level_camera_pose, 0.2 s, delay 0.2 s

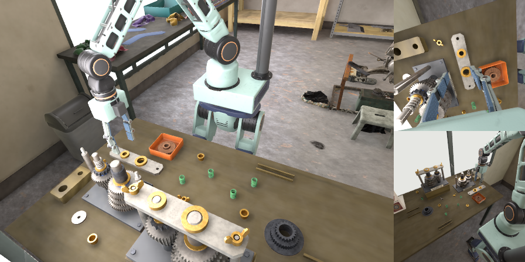R -293 533 602, 0 100 0, 48 1 87, 63. Base. Camera 649, -5 64 77, 100 7 0
R427633401500600500548501587063 B500500500

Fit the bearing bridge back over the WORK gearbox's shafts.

R428642406500600500549500587063
